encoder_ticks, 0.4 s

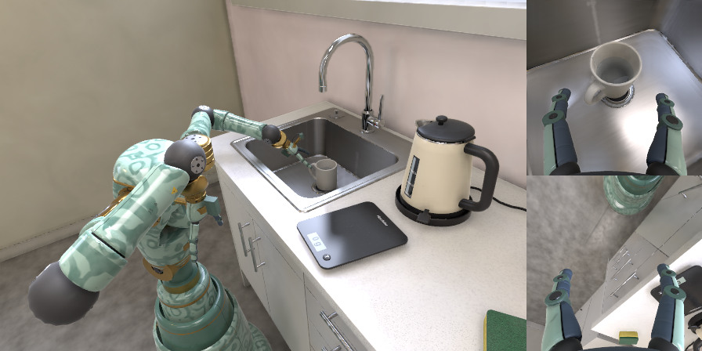R joints 130 55 -82 120 126 -109 -17, 289 -159 1076, 0 0 -100, 0 100 0, 83, tips 0 -50 96, 0 49 97. L joints 95 122 -105 119 56 -33 126, 290 493 864, 68 27 -68, 36 -93 -1, 83, tips 0 49 97, 0 -49 97. Torso joints 288. Camera 616 -539 1508, -38 75 -54, 92 37 -13
3532,2675,1114,3417,3480,808,1853,83,0,-50,96,0,49,97,3131,3435,857,3405,2685,1675,3481,83,0,49,97,0,-49,97,288

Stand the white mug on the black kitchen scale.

3532,2675,1113,3417,3480,808,1853,83,0,-49,96,0,49,97,3153,3377,808,3350,2643,1697,3522,83,0,49,97,0,-49,97,288
